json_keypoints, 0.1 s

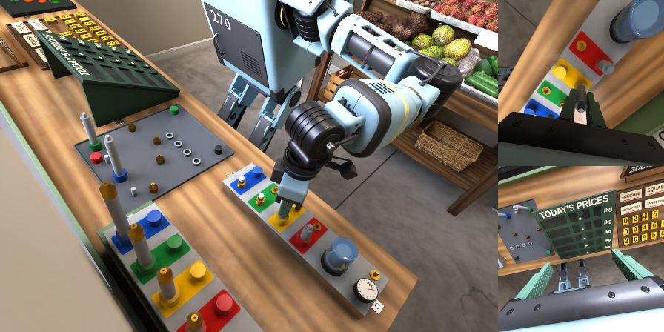R 438 -193 374, 0 0 -100, 0 -100 0, 110. L 407 526 92, 0 0 -100, 89 46 0, 18. Base. Camera 739 676 575, -53 -43 -73, -72 68 12
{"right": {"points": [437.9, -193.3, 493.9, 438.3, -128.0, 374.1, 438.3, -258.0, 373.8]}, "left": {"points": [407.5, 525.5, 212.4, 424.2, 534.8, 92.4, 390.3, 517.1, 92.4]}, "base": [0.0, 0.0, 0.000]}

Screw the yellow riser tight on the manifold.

{"left": {"points": [407.3, 525.5, 212.5, 422.4, 526.4, 92.6, 392.1, 525.6, 92.5]}}
